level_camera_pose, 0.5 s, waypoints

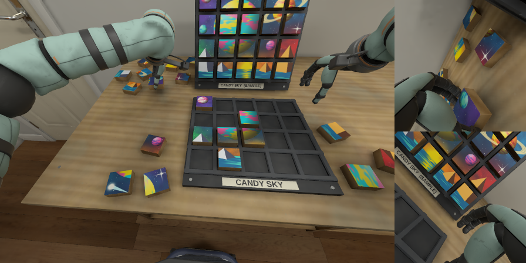R 299 247 325, 0 100 -1, 7 0 100, 61, tips 12 2 104, 18 76 106, 3 76 106. L -152 287 450, -35 94 -4, 12 0 -99, 45, tips 13 -9 105, 18 -66 105, 3 -66 106. Base. Head 4 32. Camera 332, -2 79 61, 100 3 0
R575562331500600499507500600061t500500500i500500500m500500500 L462572363465594496512500401045t500500500i500500500m500500500 B500500500 E500500

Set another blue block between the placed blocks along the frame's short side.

R575562331500600500507500600061 L459562344467594509473500404030t501482498i500511499m500507499
